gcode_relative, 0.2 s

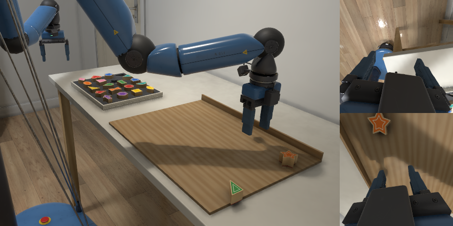R 429 -581 74, 0 1 -100, -99 17 0, 55. L 355 447 68, 0 0 -100, 87 -50 0, 94. Base. Camera -286 -997 462, 63 66 -41, 73 -68 2

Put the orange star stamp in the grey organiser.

T1 G91 G1 X-2.0 Y-52.9 Z-0.8 A0.2 B0.4 C1.3 S55.1
